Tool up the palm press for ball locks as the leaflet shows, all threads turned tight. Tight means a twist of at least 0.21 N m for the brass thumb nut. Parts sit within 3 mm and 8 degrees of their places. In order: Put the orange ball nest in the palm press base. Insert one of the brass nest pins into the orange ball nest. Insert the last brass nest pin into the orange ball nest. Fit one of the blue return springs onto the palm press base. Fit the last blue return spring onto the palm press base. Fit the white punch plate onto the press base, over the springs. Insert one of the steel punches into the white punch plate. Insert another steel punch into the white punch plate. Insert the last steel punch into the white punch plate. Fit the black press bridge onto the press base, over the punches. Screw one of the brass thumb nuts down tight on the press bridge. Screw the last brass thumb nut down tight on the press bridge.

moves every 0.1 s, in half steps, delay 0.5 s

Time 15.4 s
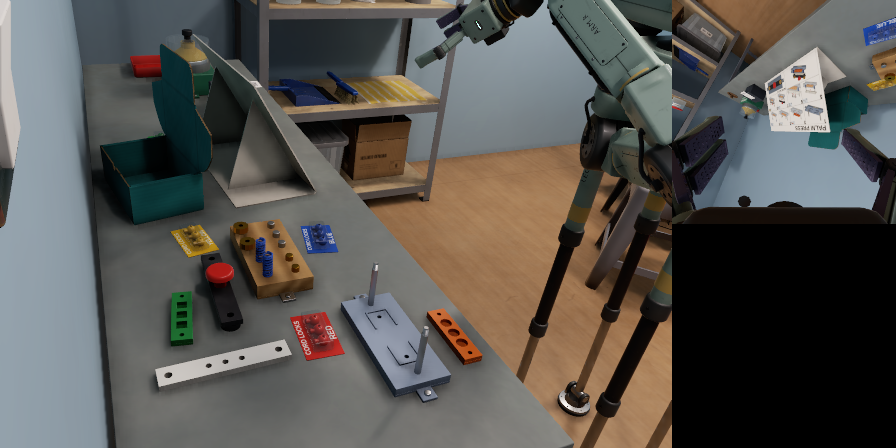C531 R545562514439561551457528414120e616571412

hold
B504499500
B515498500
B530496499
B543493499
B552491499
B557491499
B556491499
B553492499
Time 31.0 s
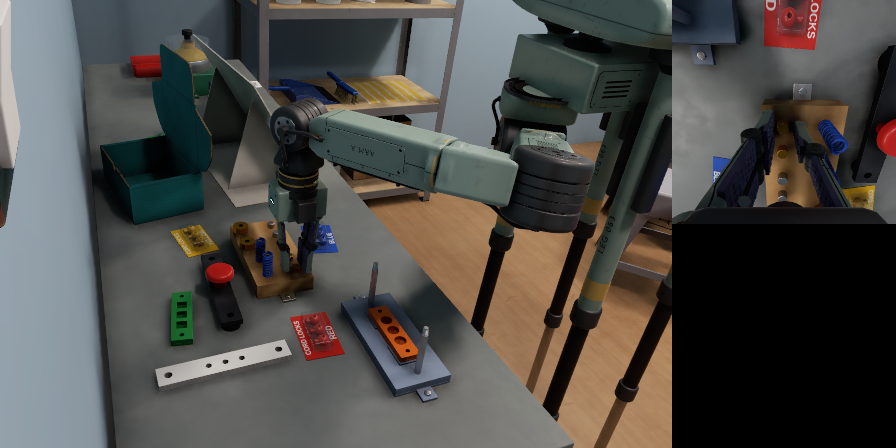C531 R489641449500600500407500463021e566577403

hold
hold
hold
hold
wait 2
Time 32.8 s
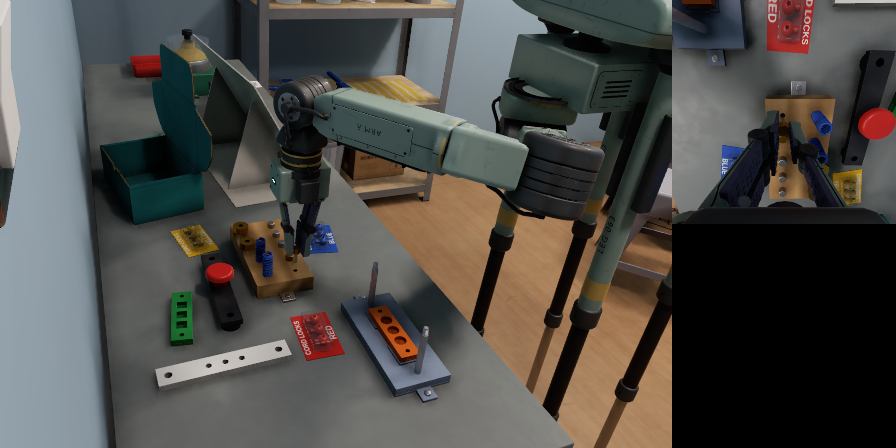C531 R489628448496600499407496464011e572570403

R571486424491504495500
R573492425494502490500
R573500425502502483500
R573506425510504476500
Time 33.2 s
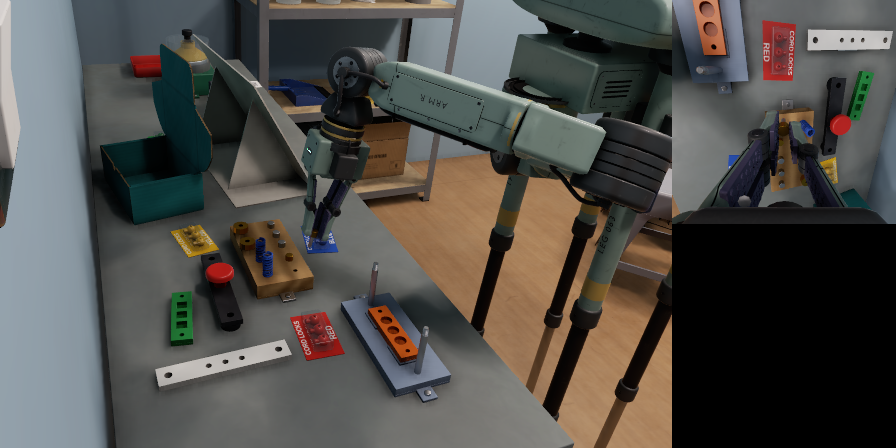C531 R500615437477596488409474468011e596568402

R570514430518504473500
R562526437522504475500e526508507
R546544454518502482500e522496509
R528560472510500489500e516508504
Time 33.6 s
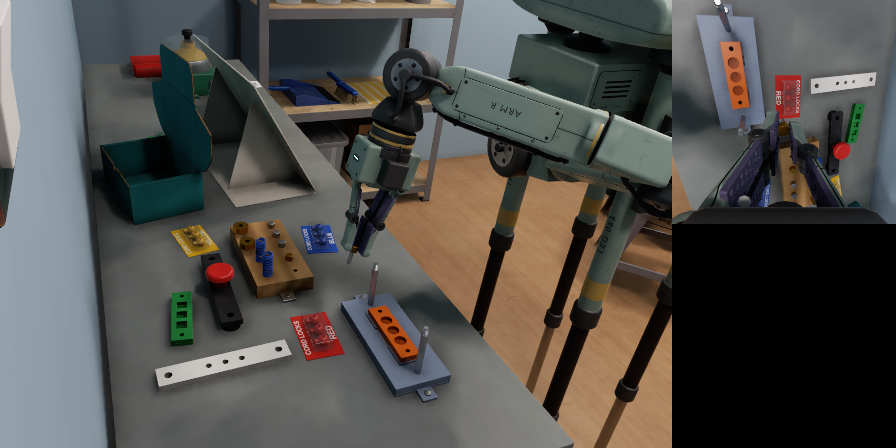C531 R516613420480596483407476472011e614571404

R514568487503500495500
R502568496
R498552499
R500534500
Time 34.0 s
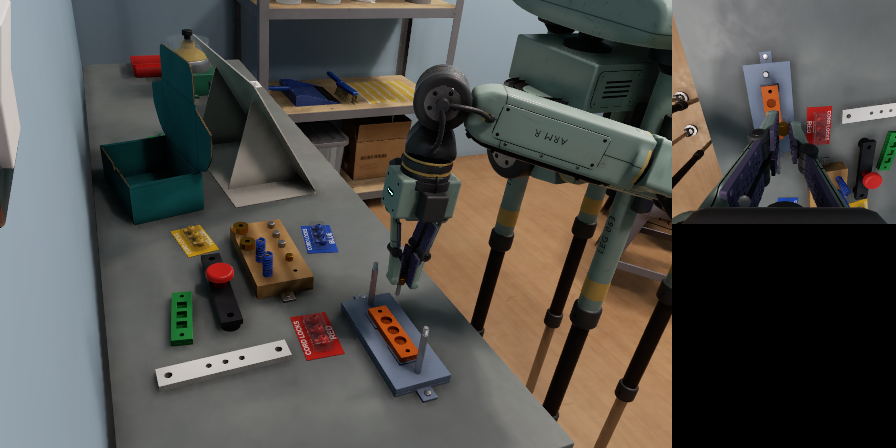C531 R530617406497600497404496473011e621574405

R500516500
hold
hold
hold
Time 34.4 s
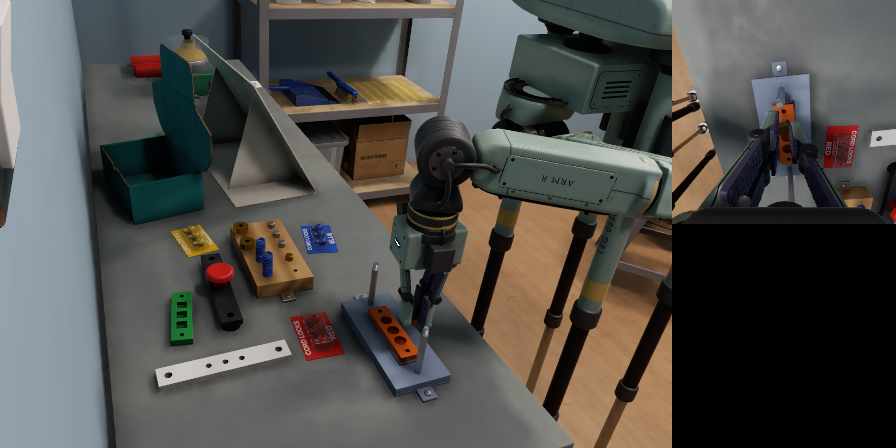C531 R533631403500600500404500473011e623579404

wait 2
R499502502
R499506502
R500508500
R500510500
R500510500
R500510500
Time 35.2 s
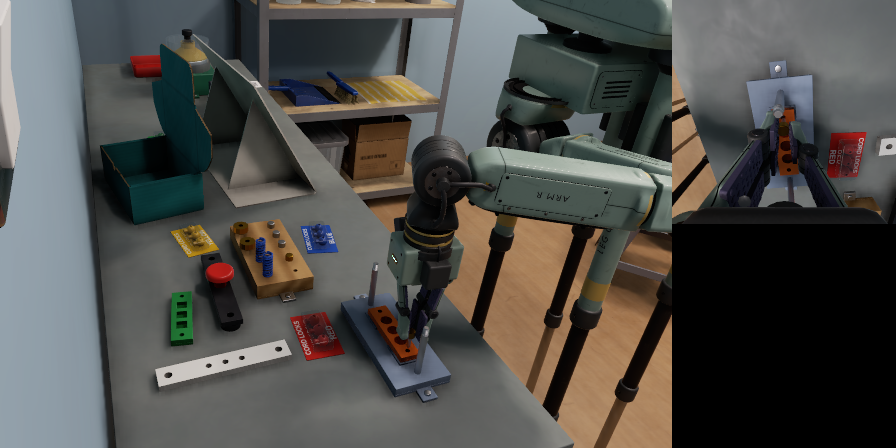C531 R533634403500600500404500473011e623580404

R500510500
R500510500
R500510500
R500510500
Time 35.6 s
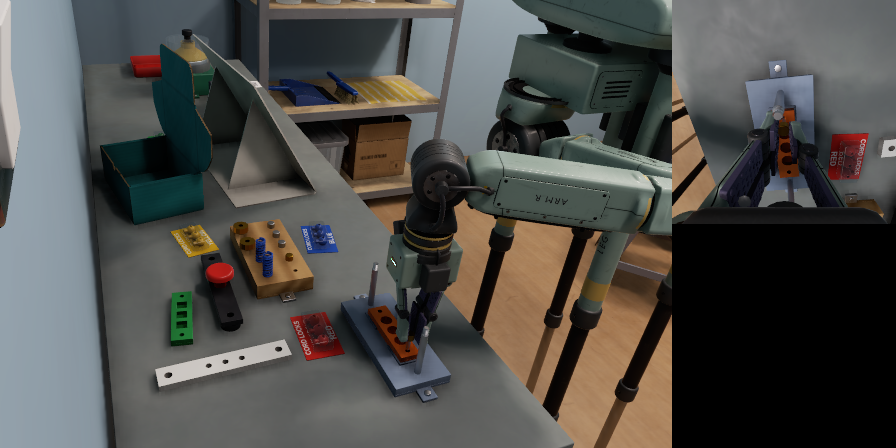C531 R533636403500600500404500473011e623581404

R500508500
R500508500
R500510500
R500508500
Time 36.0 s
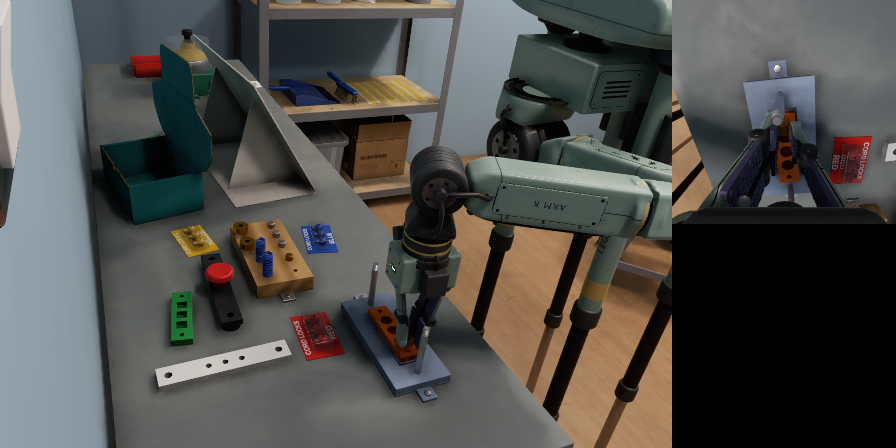C531 R533639403500600500404500473011e623582404

R500504500
hold
hold
R500500500500502500511
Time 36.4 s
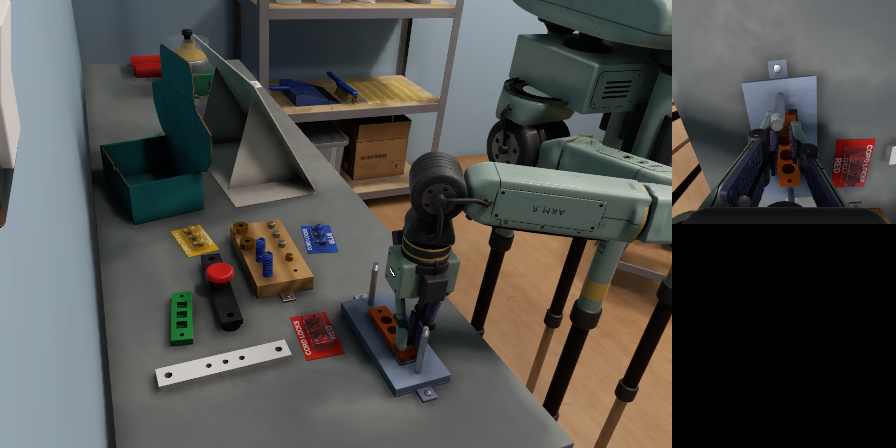C531 R533641403500600500404500473011e623583404

hold
hold
hold
hold
hold
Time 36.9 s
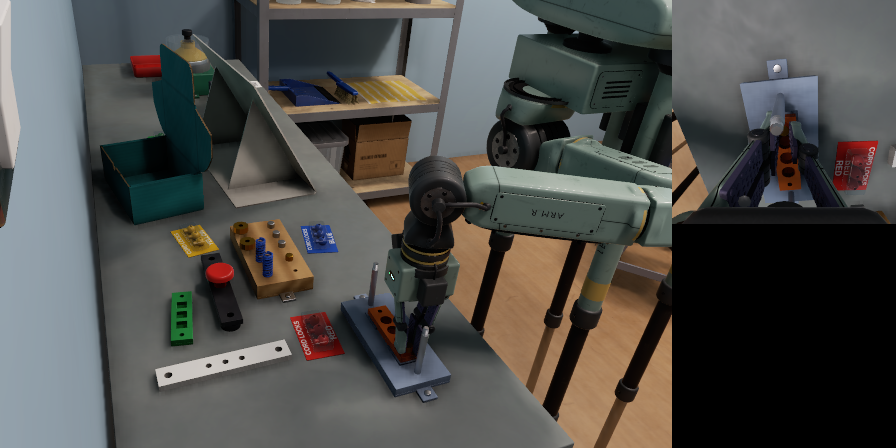C531 R533641403500600500404500473011e623584404

hold
hold
R500482500
R500464500
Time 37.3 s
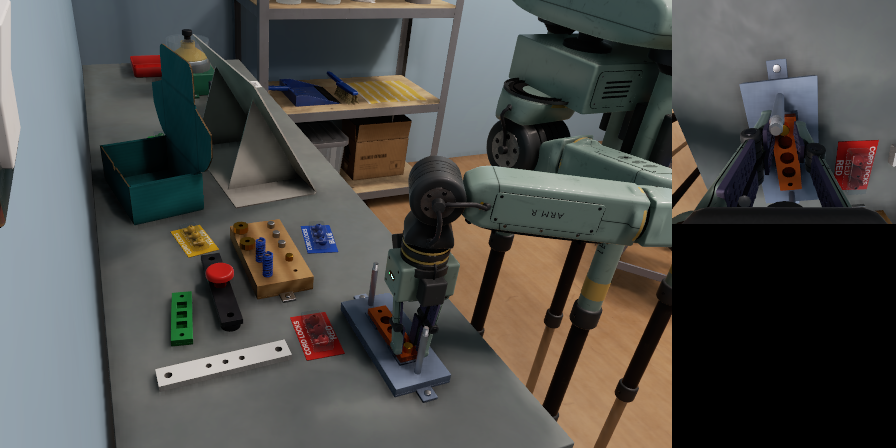C531 R533641403500600500404500474022e623584404

R500446500
R500432500
R500428500
R495430504
R483446520496500503500
R466468534492502507500
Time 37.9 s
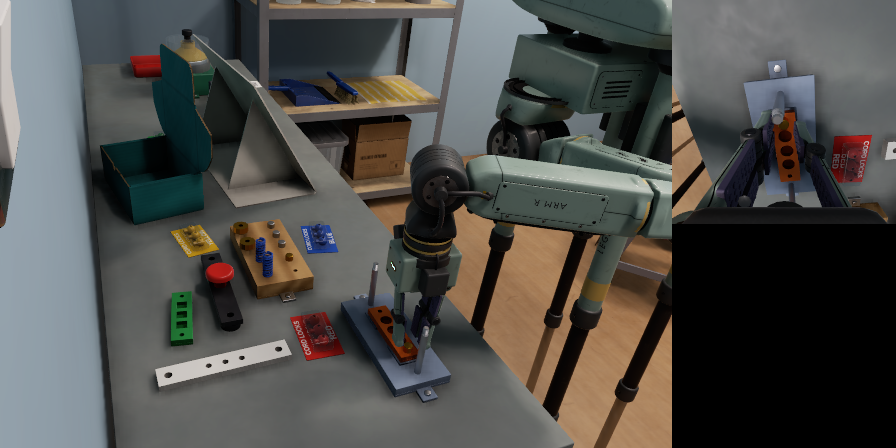C531 R533634403500600500404500474022e623580404

R454480550484508514500
R445490559478512520500
R439496565480514521500
R436498571485516521500
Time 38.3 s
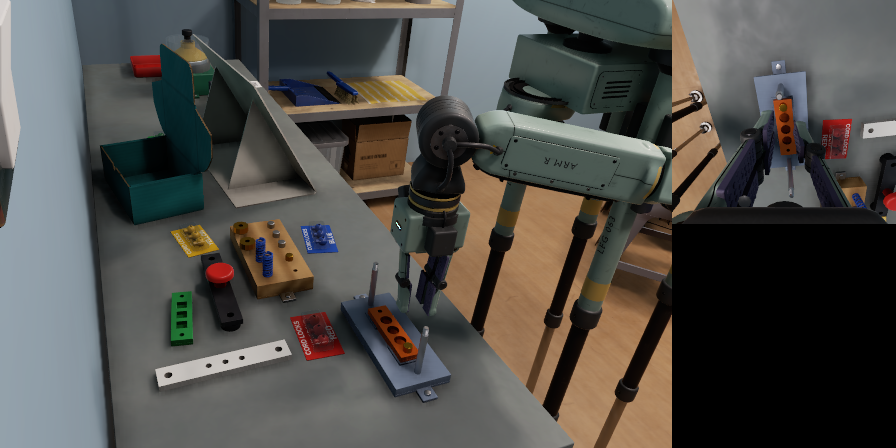C531 R531620405499600499404499473022e621573405

R434502576493518514500
R433504578501520507500
R430510579503520504500
R430512579504520502500
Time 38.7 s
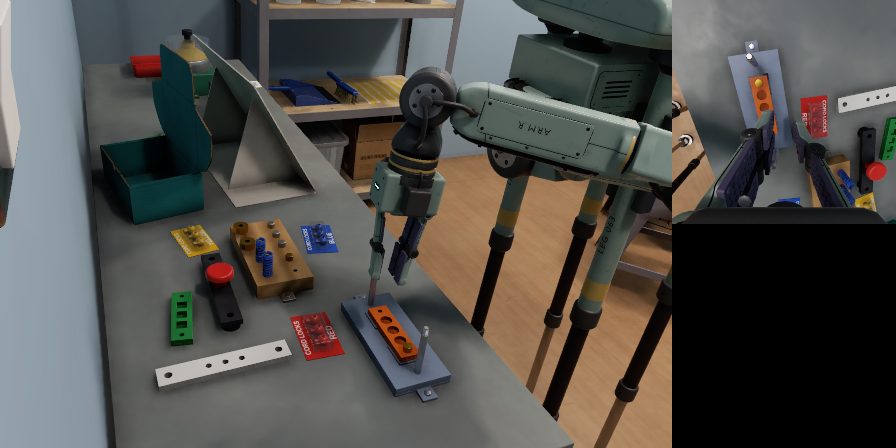C531 R520617417486598485403483482022e615569405

R435518577507520495500
R439524574509520487500
R448534565511516479500
R455540556512514472500
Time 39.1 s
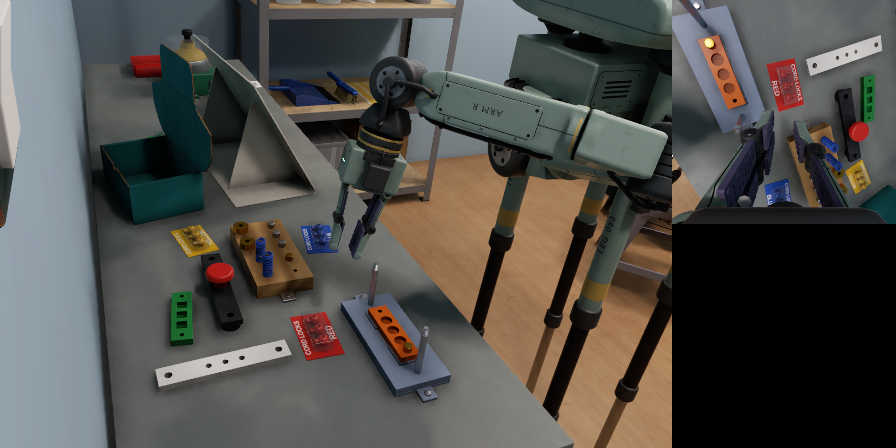C531 R504618434476596485403476497022e599567402

R465546542510510476500
R475550530507506481500
R489542517504504488500
R496530507
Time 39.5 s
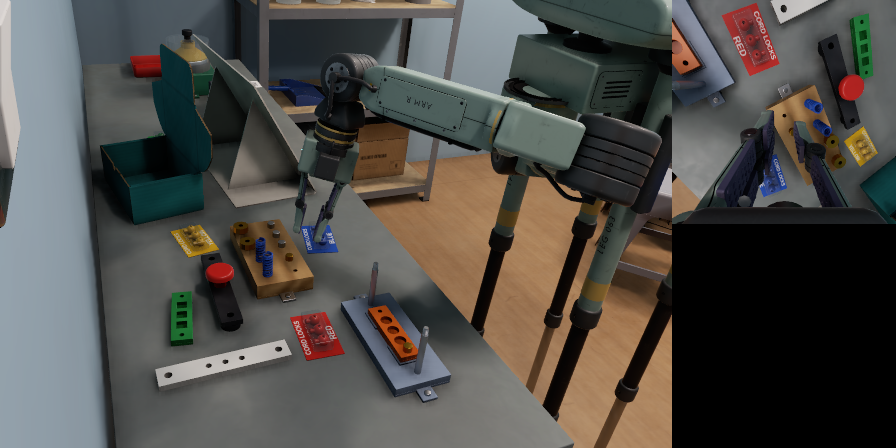C531 R491623450485599494402485509022e576567403

R499516502
hold
hold
hold
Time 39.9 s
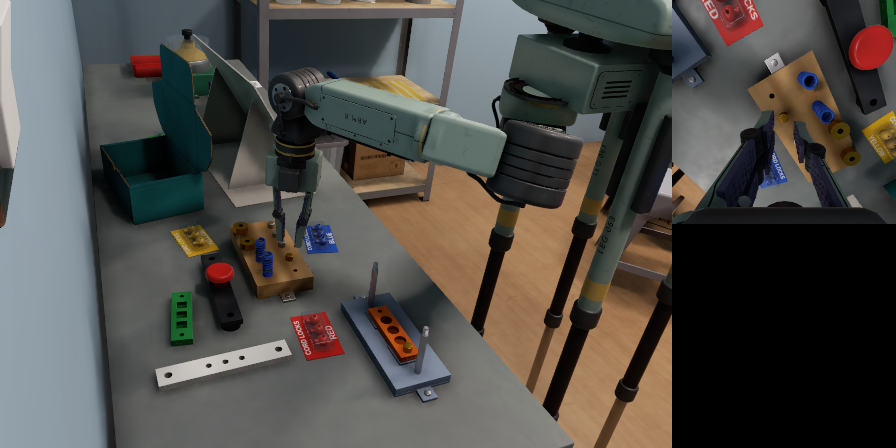C531 R486633458500600500401500515022e560571406

R501502498500506500500
R501506498500514500500
R501510498500520500500
R501510498500522500500
R500512500500520500500
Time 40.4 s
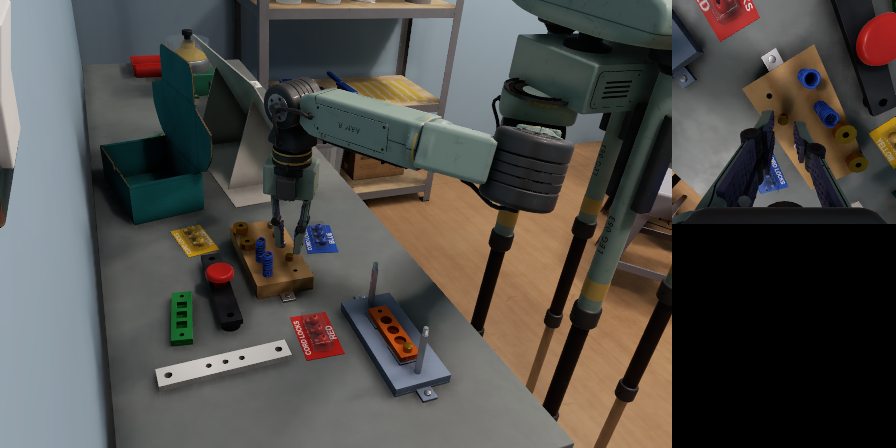C531 R485635458500600500401500515022e560572406

R500516500500514500500
R500518500500508500500
R500516500
R500510500
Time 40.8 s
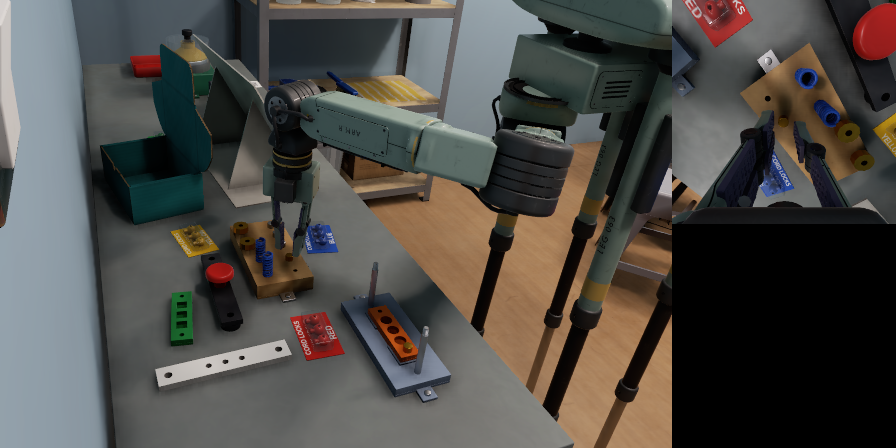C531 R486637457500600500403500526022e560574405

R500504500
hold
hold
R500500500500500500478
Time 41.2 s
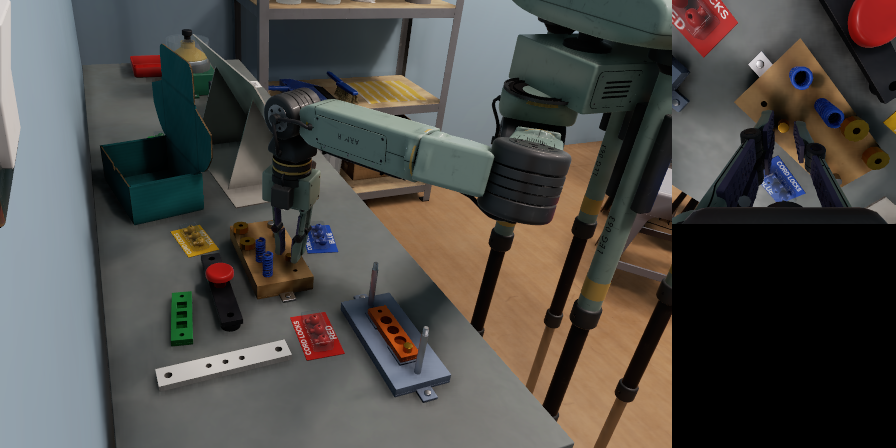C531 R486640457500600500406500535022e559576405

hold
hold
hold
hold
hold
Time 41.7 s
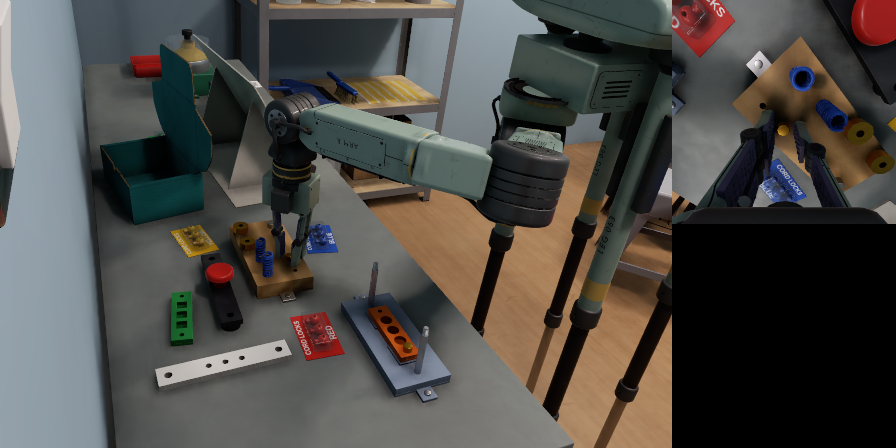C531 R486641457500600500406500534021e559577405

hold
hold
hold
hold
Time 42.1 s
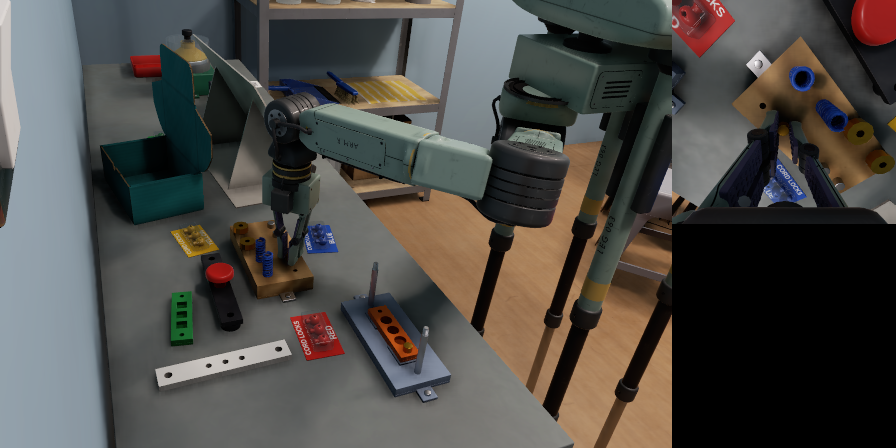C531 R486641457500600500406500535011e559577405

R500484500
R500464500
R503446499499500502500
R505436496500500504500
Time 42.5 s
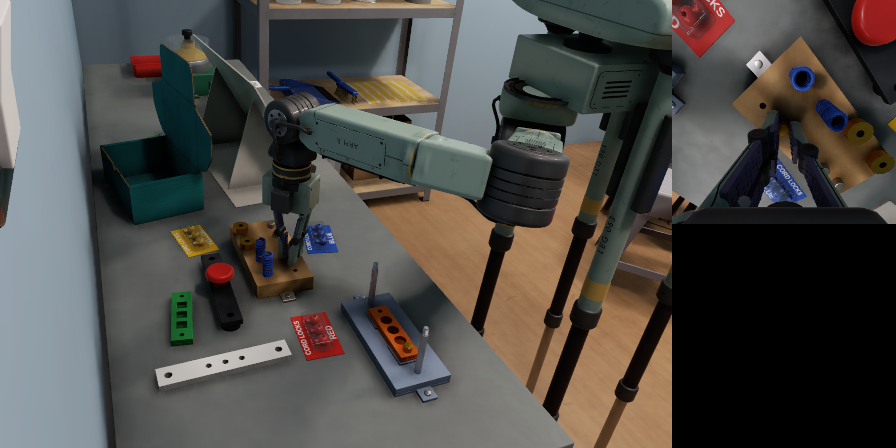C531 R486641457500600500406500535011e559577405

R516432486496502512500
R527432474491502522500
R543444459488504528500
R556456448486504527500
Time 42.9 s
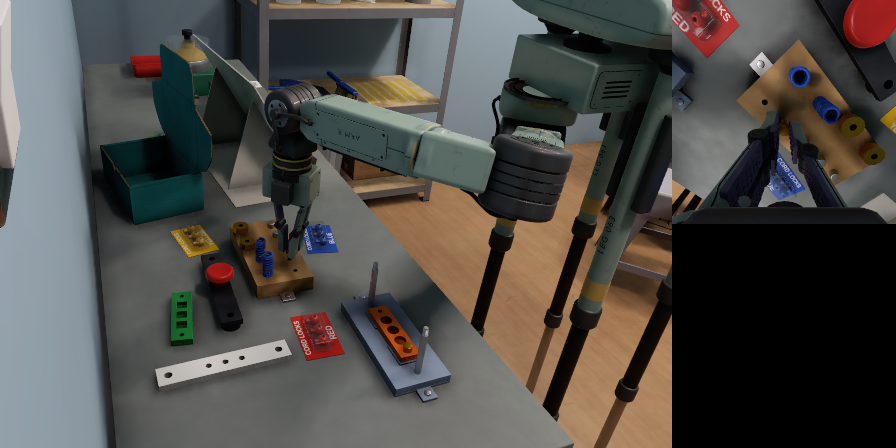C531 R486634457499600500406499534011e560573406

R566472442487504516500
R574482435490506506500
R576492436498506490500
R576500436505506478500
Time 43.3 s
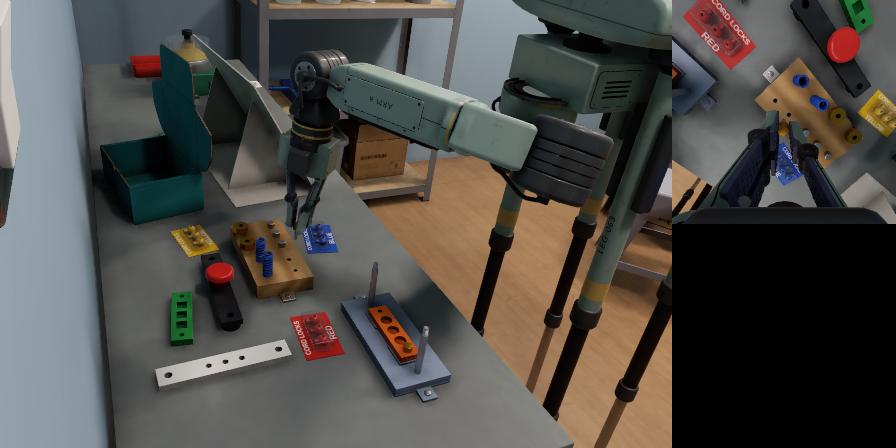C531 R492620452484599494408487537011e575567403

R571510440511504470500
R568518447516504470500
R553536458515504476500
R536552469507502486500
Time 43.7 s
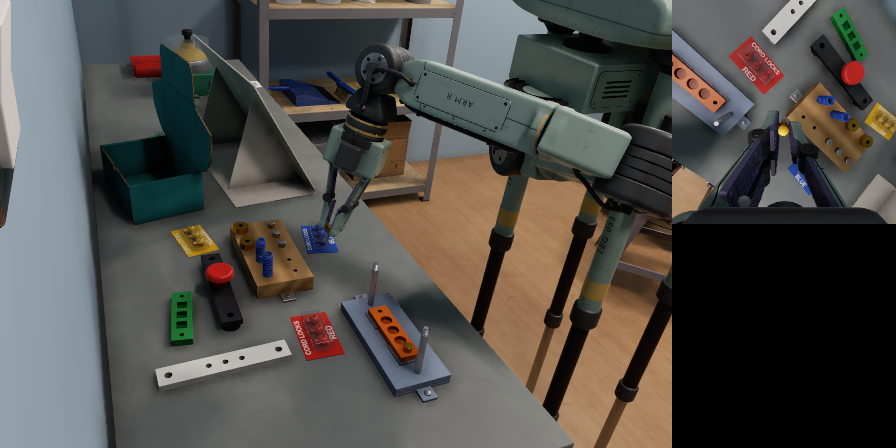C531 R508615438478597489410485541011e599570401

R519564485504500493500
R506562497
R500550500
R499530502
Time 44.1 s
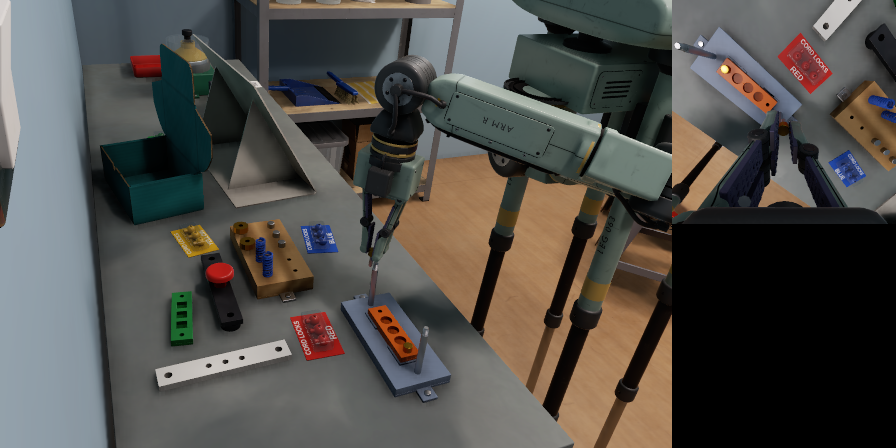C531 R522619427496600499410497544011e608575401

R499516502
R500504500
hold
hold
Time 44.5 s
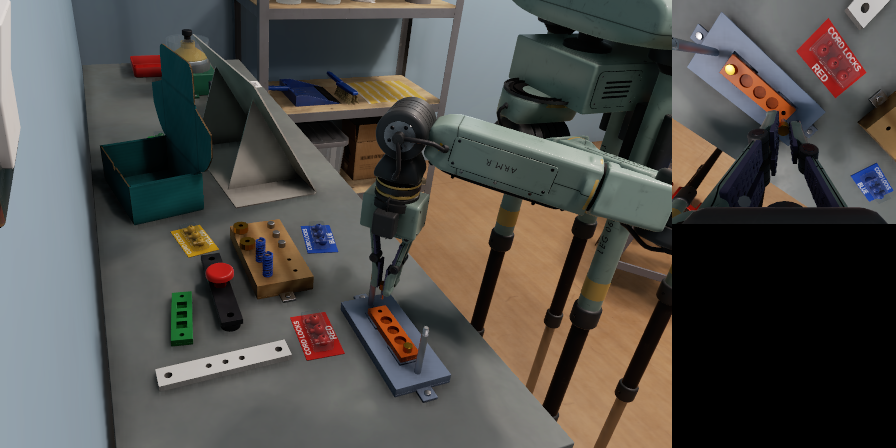C531 R524632425500600500410500544011e611582400

hold
R501502498498502499500
R501504498
R500508500
R500510500
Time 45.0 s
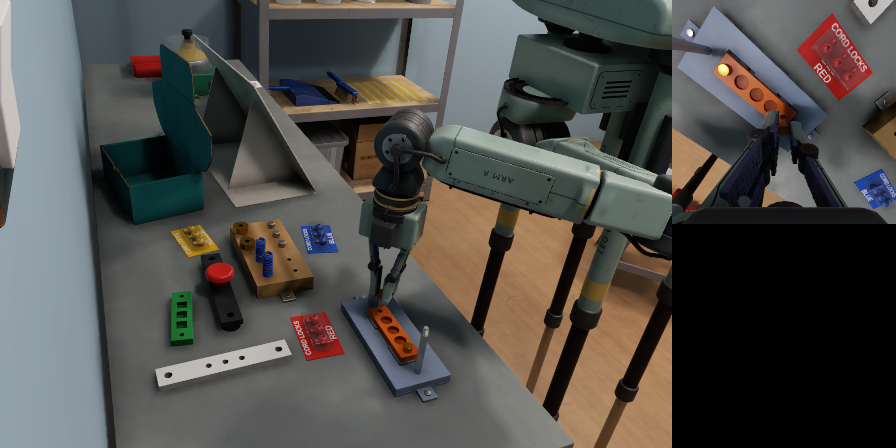C531 R524634425500600500410499544011e611583400

R500510500
R500510500
R500510500
R500510500
R498510499
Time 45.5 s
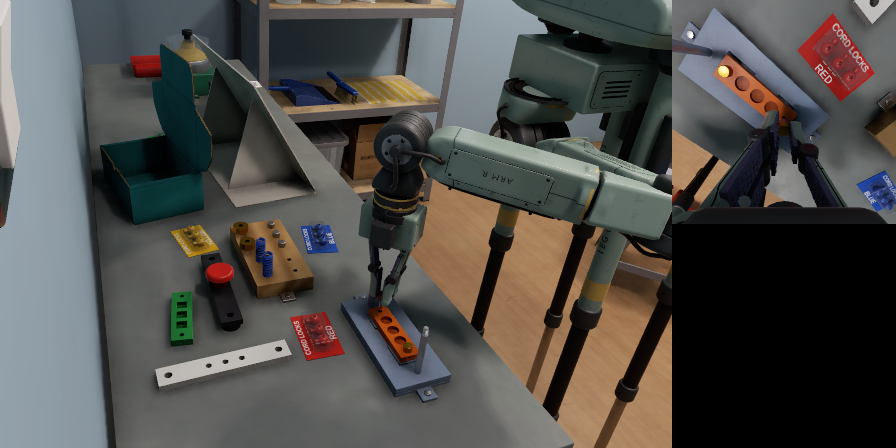C531 R524635425500600499410500545011e611583400

R500510500
R500510500
R500510500
R500510500
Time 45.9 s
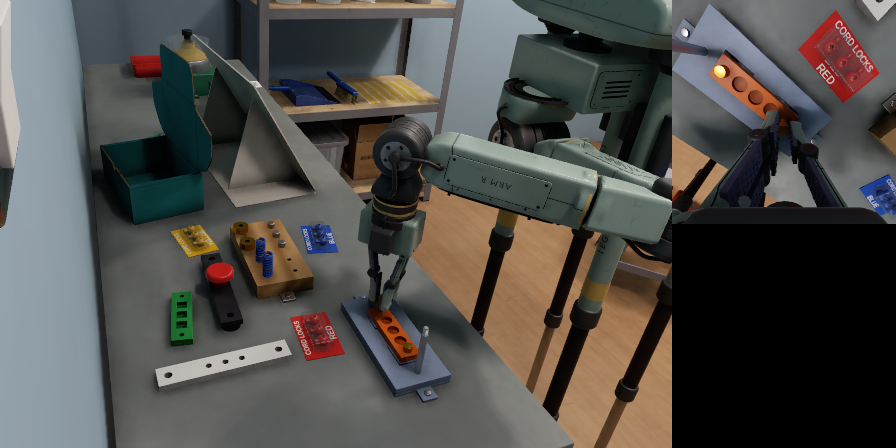C531 R524638425500600500410500545011e611585400

R500510500
hold
hold
R500502500500500500511
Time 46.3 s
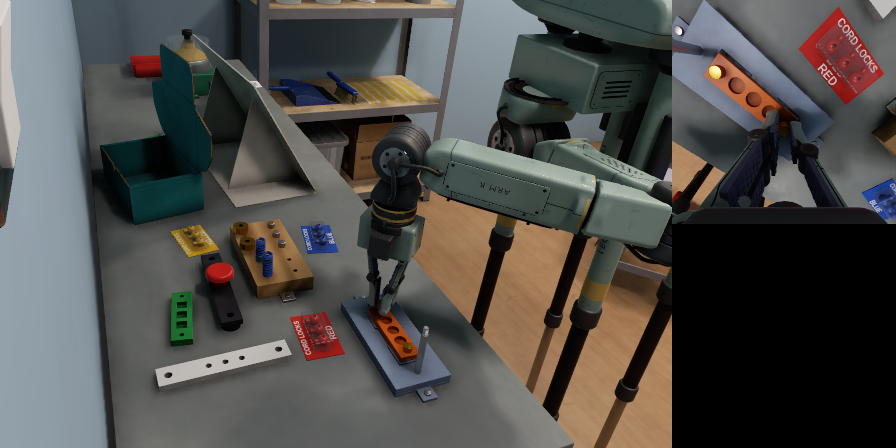C531 R524640425500600500410500544011e611586400

hold
R500500500
hold
hold
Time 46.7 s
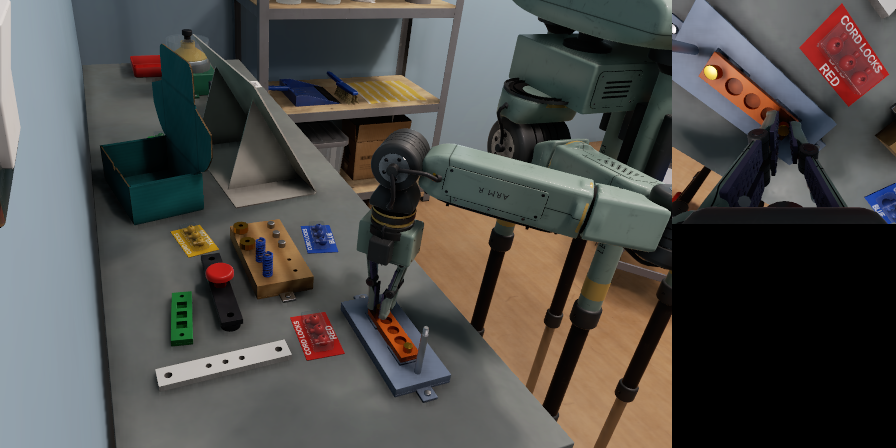C531 R524641425500600500410500544011e611586400

hold
R500484500
R500466500
R500446500
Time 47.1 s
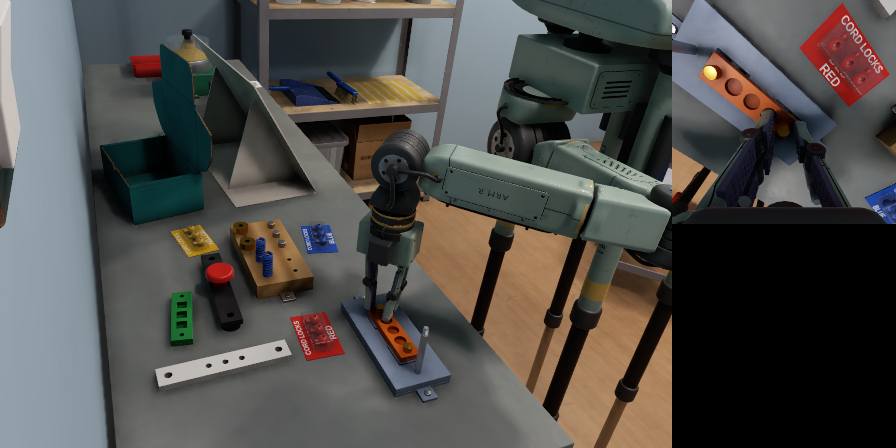C531 R524641425500600500410500544022e611586400

R500436500501500498508
R498432499
R494436503499500502500
R477450510495504506500
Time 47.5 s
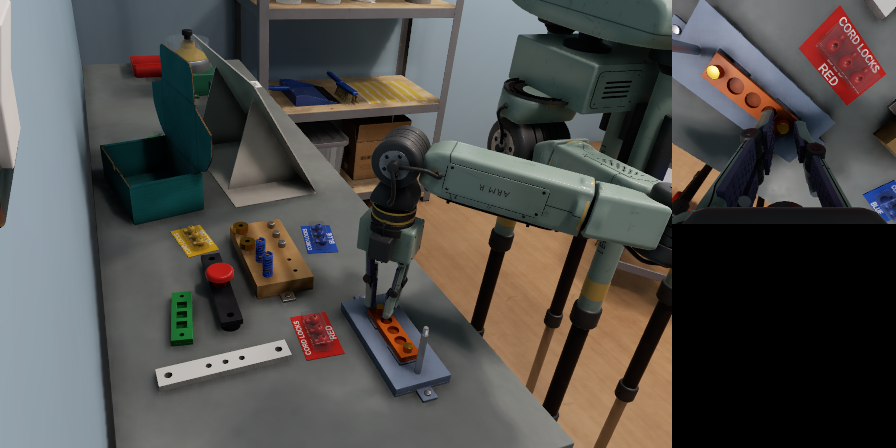C531 R524638425500600499410500544022e611584400

R460468517491508513500
R447482520486514518500
R442488524483518520500
R438494529485522521500
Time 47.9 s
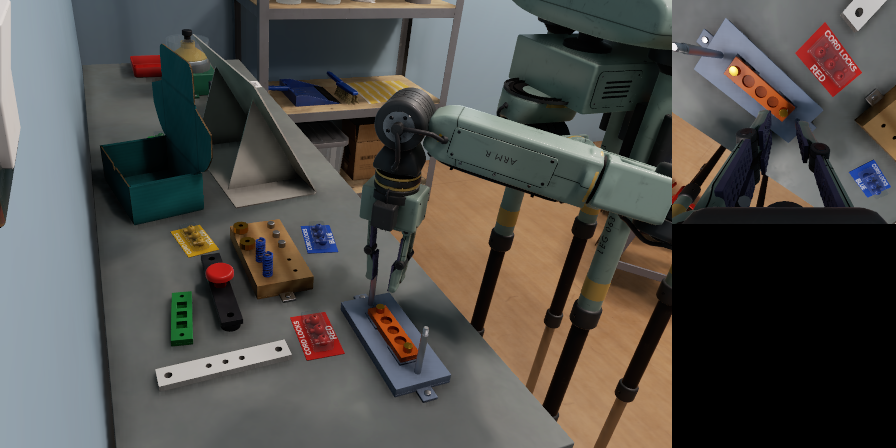C531 R523623425500600499410500544030e609577401

R433496530485526519500
R421500536489530512500
R412504540494532503500
R409508541495532497500
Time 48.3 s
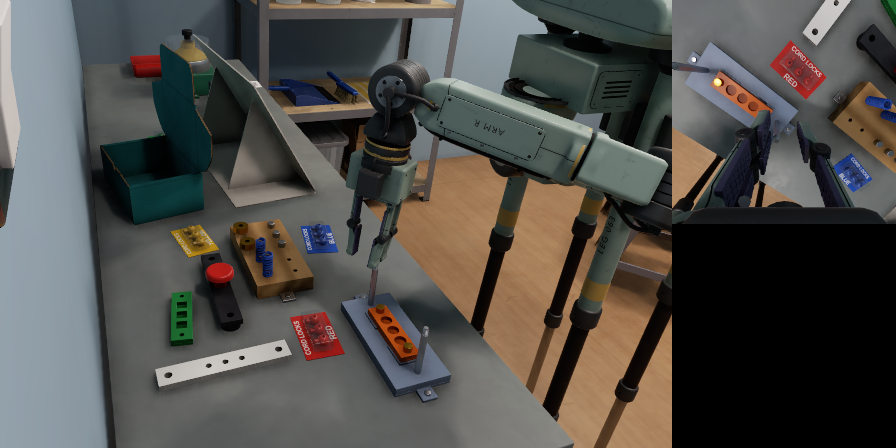C531 R513618429487599490416494553030e602574401

R414514539491530495500
R429522533490522497500
R447526524492514498500
R466526514495508502500
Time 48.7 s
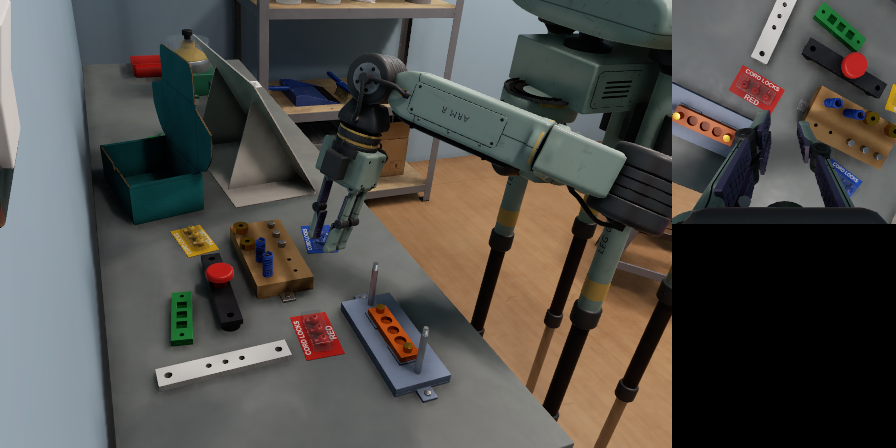C531 R496618437476596486430493571030e587573400

R483524507
R497514501
R500504500500500500500
hold
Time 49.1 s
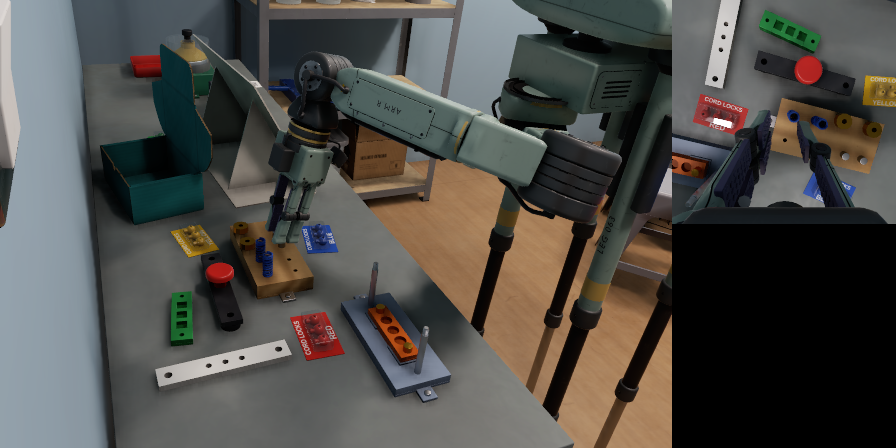C531 R480622444477596484443500582030e568572403

hold
R501508498500508500500
R502518496500516500500
R501532498500516500500
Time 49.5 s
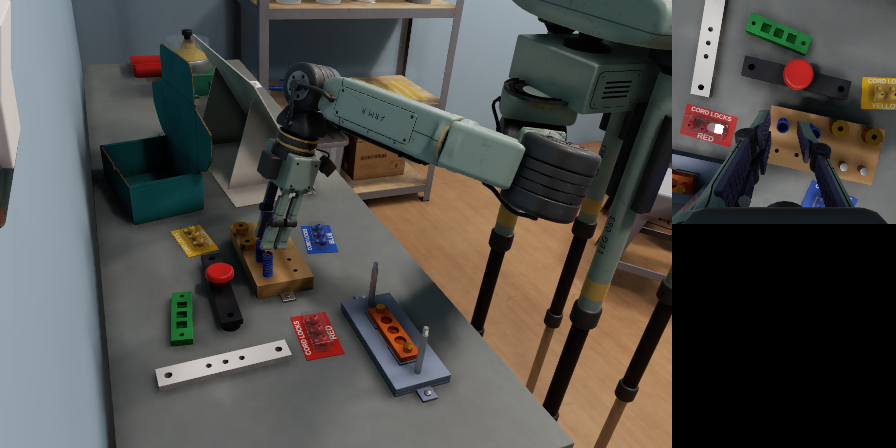C531 R478626445476596484444500583030e566573403

R500540500500510500500
R500538500500506500500
R502528501
R502514501
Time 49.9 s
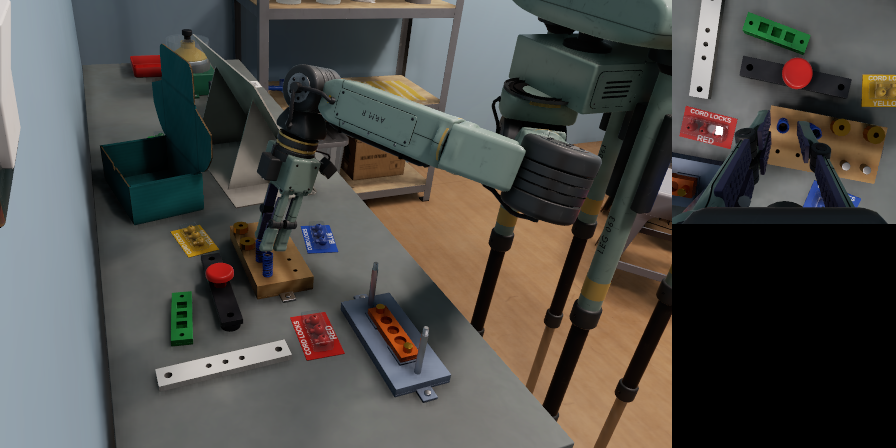C531 R478627445475596485449500586030e567575403

hold
hold
hold
R500500500500500500479
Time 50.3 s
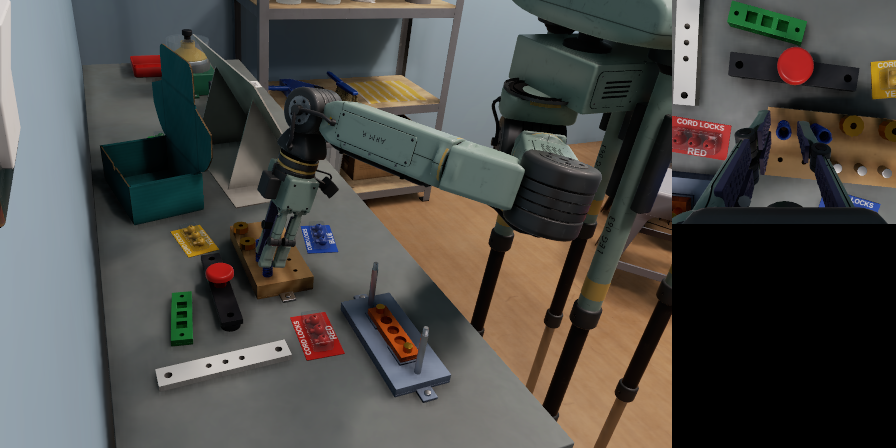C531 R478635445474596486454500589030e568579402

hold
hold
hold
hold
hold
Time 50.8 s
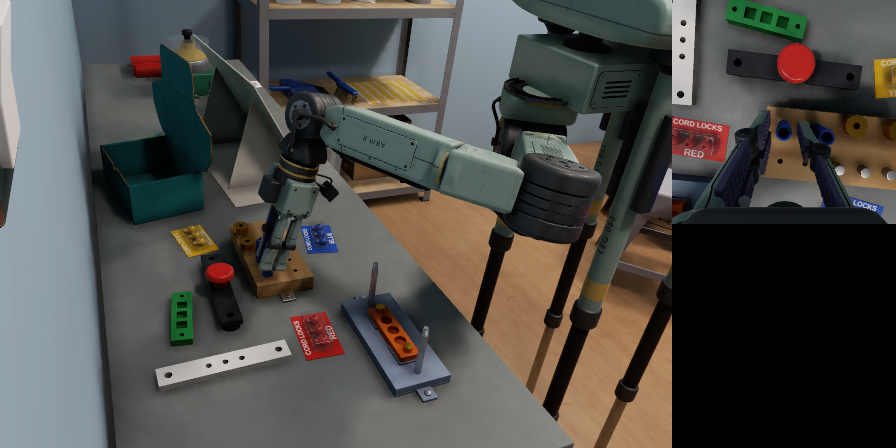C531 R478636445474596486454500589028e568579402

hold
hold
hold
hold
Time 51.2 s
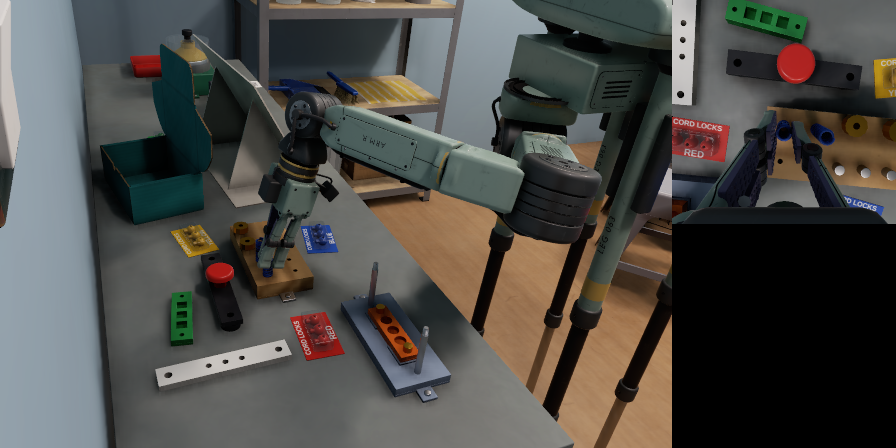C531 R478636445474596486454500589016e568579402

R500482500
R500460500
R505440496502498501500
R513430489502496501500
R526426475503492504500
R544430462503488504500
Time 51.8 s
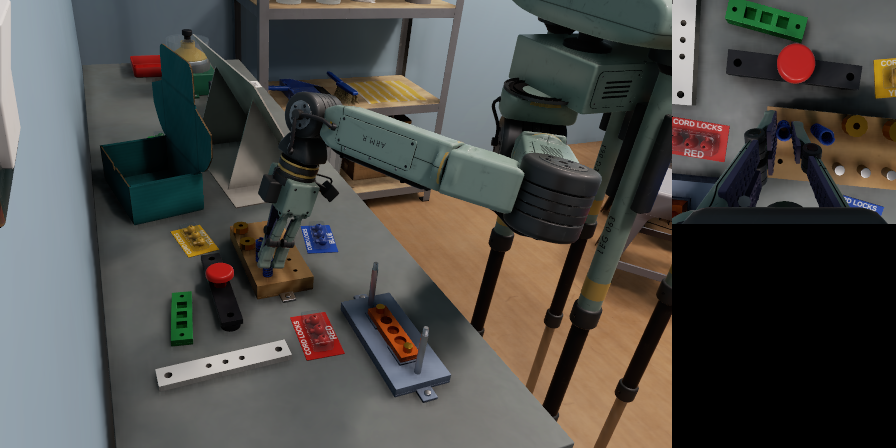C531 R478635445474596487454500589016e568579402

R561440448504482502500
R572454438503478499500
R580468433501478498500
R584476429499478497500
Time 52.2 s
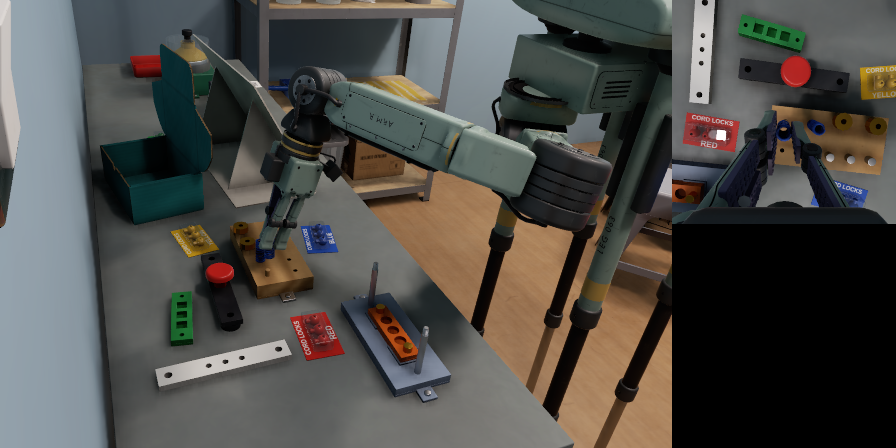C531 R480622443474596487452499588016e573573402

R584484429499476497500
R581492430499476497500
R585498427499476497500
R586500430499476497500
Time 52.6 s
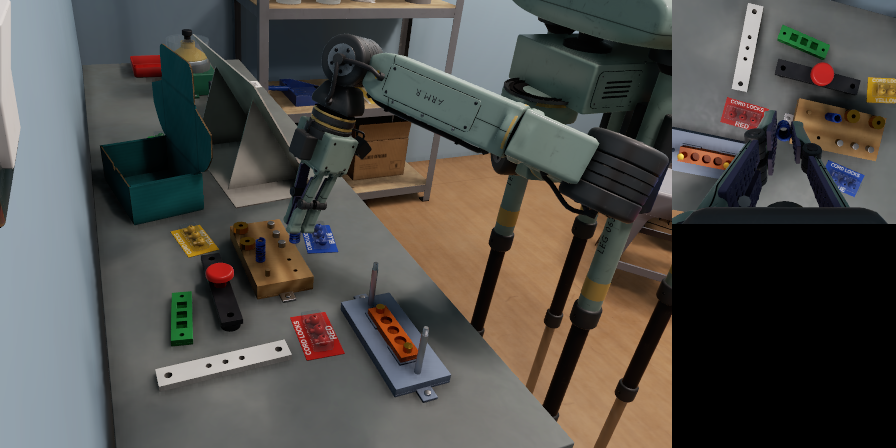C531 R494610432474595485440496580016e592570401

R583506430497478496500
R580514433497480496500
R568528443497484496500
R552536455499490497500
